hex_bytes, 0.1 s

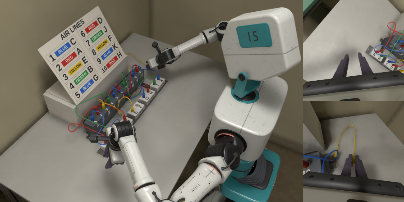R -5 1134 1372, -37 74 57, 84 0 55, 13. L -165 1016 650, -30 94 17, -24 -25 94, 36. Base. Camera 1173, 1 72 69, 100 -1 0

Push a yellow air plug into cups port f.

73F8E173D7887F2888FF3800800800800800800B8F800800800
